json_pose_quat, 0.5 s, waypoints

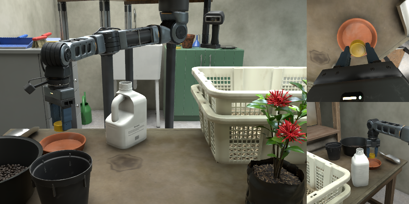R 454 -726 802, 0 -2 -100, -100 -8 0, 46. Camera 1245 -1125 1142, -66 69 -30, 72 69 1
{"arm": {"position": [0.454, -0.726, 0.802], "rotation": [0.007, 0.734, -0.679, 0.006], "gripper": 0.046}}

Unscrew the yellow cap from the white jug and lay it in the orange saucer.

{"arm": {"position": [0.456, -0.727, 0.786], "rotation": [0.007, 0.734, -0.679, 0.004], "gripper": 0.036}}
